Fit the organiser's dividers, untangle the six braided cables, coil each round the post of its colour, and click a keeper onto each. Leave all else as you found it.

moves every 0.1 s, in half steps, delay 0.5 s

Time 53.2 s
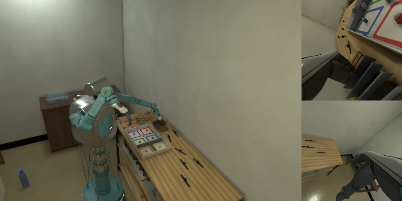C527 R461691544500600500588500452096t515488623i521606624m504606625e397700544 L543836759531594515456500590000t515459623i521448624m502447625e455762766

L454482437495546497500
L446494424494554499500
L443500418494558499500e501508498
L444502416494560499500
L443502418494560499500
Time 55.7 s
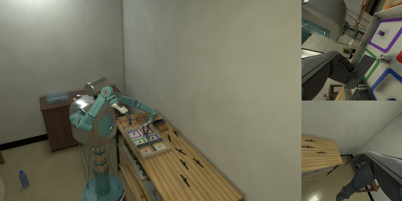C527 R461691544500600500588500452096t515488623i521606624m504606625e397700544 L501826694511590458589510544000t515459623i521448625m505447625e461770757

L499512502
L502510504
L504506505
L505506503
L501508503502500501500
L499510502506500501500
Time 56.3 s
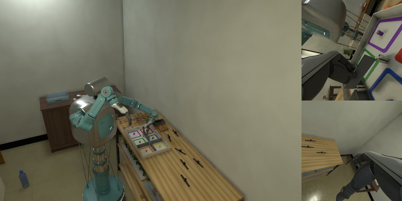C527 R461691543500600500588500452096t515488623i521606624m504606625e397700544 L501828694508590457590512542000t515459623i521448625m505447625e461771755

L500508500506500501500
L498508499505502503500
L495506497503500502500
L496506495503500502500
L499506494503500502500
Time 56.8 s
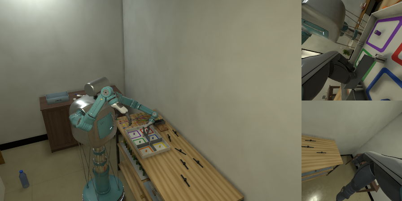C527 R461691544500600500588500452096t515488623i521606624m504606625e397700544 L501830694508591459590512543000t515459623i521448625m505447625e462772754

L501508494505500503500
L505510496505500503500
L504506498503500502500
hold
hold
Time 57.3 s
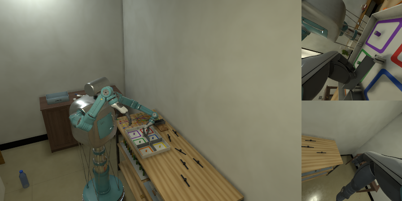C527 R461691544500600500588500452096t515488623i521606624m504606625e397700544 L501832694506592462590512543000t515459623i521448625m505447625e463773752

hold
L500510500
L500522500
L500526500t507460474m500517490
L500522500
L500516500
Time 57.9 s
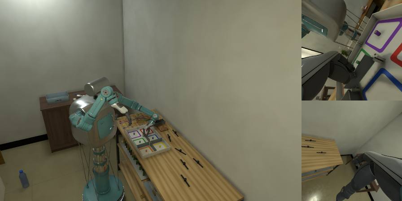C527 R461691544500600500588500452096t515488623i521606624m504606625e397700544 L501833693504593464590512543000t515459623i521448625m505447625e464773750

L500510500
hold
L500502500
hold
hold
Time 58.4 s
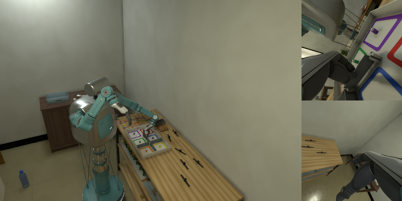C527 R461691544500600500588500452096t515488623i521606624m504606625e397700544 L501838693504593464589512543000t515459623i521448625m505447625e464775749

Lt503477490i499515493m500509495
Lt499500500i500501500m500501500
Lt500501500i498499500m500499500
Lt499501500i497498500m500498500
Lt500501499i499498499m500498499
Lt500502500i500498500m500498500
Lt500504500i500495500m500495500
Lt500504500m499496500
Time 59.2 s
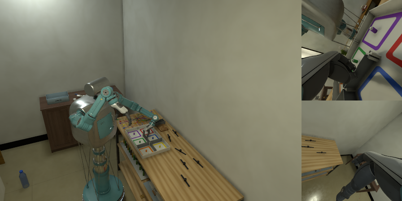C527 R461691543500600500588500452096t515488623i521606624m504606625e397700544 L501839693505593464589512543000t516461624i523447625m505446625e464776748

Lt500503500m499497500
Lt500502501
L500496500
L500492500
L500480500e505486510
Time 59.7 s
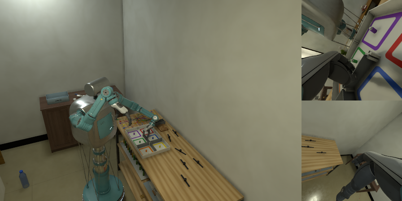C527 R461691543500600500588500452096t515488623i521606624m504606625e397700544 L501839693505593464589512543005t515463624i521443625m505443625e464776748

L500464500
L502442501
L500422500
L500418500
L500430500
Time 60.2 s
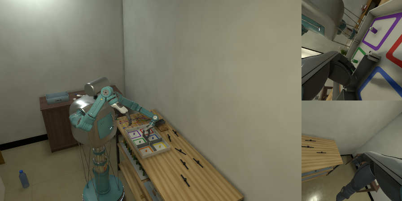C527 R461691544500600500588500452096t515488623i521606624m504606625e397700544 L501838693505593464589512543012t515467625i521440625m504440625e464775748

L500452500
L500478500
hold
hold
hold
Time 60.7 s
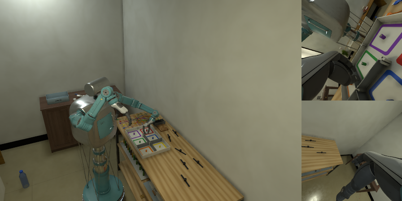C527 R461691544500600500588500452096t515488623i521606624m504606625e397700544 L501823693505593464589512543012t515467625i521440625m504440625e464769754

B494503496
B484509489
B472515481
B462521475
B454526470
B448529466
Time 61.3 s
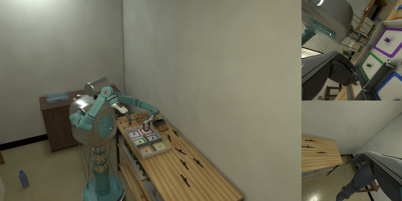C527 R461691543500600500588500452096t515488623i521606624m504606625e396700545 L501817693505593464589512543012t515467625i521440625m504440625e465766756

B446531463
B446531463
B448529465
B453526468
B461522473
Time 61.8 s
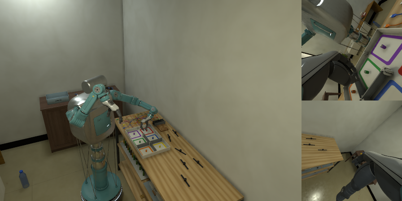C527 R443691553500600500584500446096t515488623i521606624m504606625e378700559 L494817700502593464592512536012t515467625i521440625m504440625e462766765

B470517479
B480511487
B491505494
hold
hold
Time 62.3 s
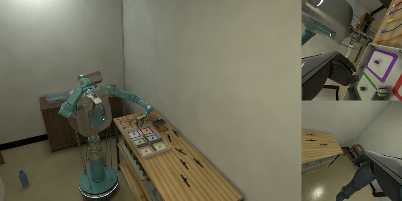C527 R411691575500600500576500435096t515488623i521606624m504606625e348700589 L481817713497593464596512523012t515467625i521440625m504440625e459766781

hold
hold
hold
hold
L501500498
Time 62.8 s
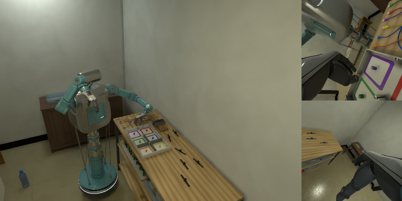C527 R402691582500600500573500432096t515488623i521606624m504606625e340700599 L478817717495593464597512519012t515467625i521440625m504440625e459766787

hold
hold
L515500507502492497500
L533502511507480493500
L562512522514462485500
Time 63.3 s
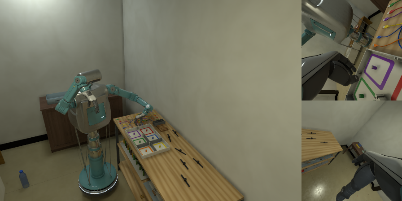C527 R402691582500600500573500432096t515488623i521606624m504606625e340700599 L478817717495593464597512519012t515467625i521440625m504440625e459766787

L589522531517446480500
L609526544516428477500
L616528552516418477500
L608524557513416482500
L595520559507418488500
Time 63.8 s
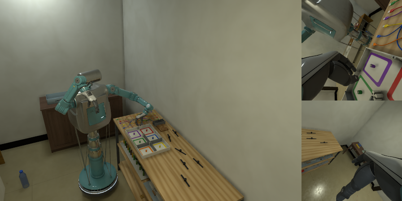C527 R402691582500600500573500432096t515488623i521606624m504606625e340700599 L483817719502594467595508529012t515467625i521440625m504440625e459765789

L589518562500418493500
L586516567494416494500
L586512578489412495500e490486524
L585506587486412496500
L575498588484422495500
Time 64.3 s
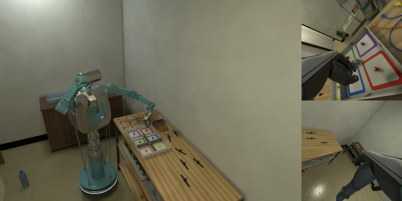C527 R402691583500600500573500432096t515488623i521606624m504606625e340700599 L508823731530595491563488577012t515467625i521440625m504440625e457761794

L560496582487436494500
L541498560490454496500
L524504538495472497500
L511516516497486498500
L503526507
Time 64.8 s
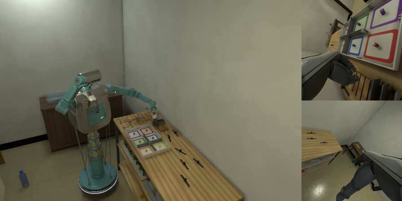C527 R402691582500600500573500432096t515488623i521606624m504606625e340700600 L531827751533594511492491599012t515467625i521440625m504440625e455758799

L500524500
L500516500
L500508500
L500504500
L500502500
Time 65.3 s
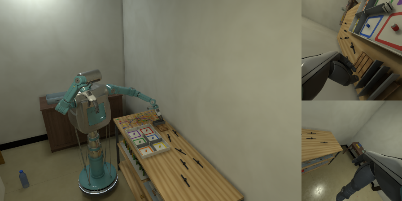C527 R402691582500600500573500432096t515488623i521606624m504606625e340700600 L540827765531594515457500590012t515467625i521440625m504440625e453758801

hold
L500502500
hold
hold
hold
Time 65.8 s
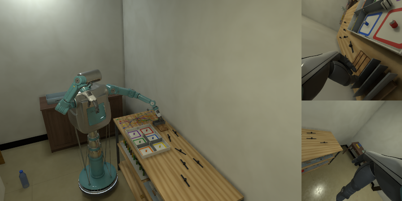C527 R402691582500600500573500432096t515488623i521606624m504606625e340700600 L540831765531594515456500590012t515467625i521440625m504440625e453761799

L500510500
L501520498
L499526497
L498524499
L500520500
L500516500
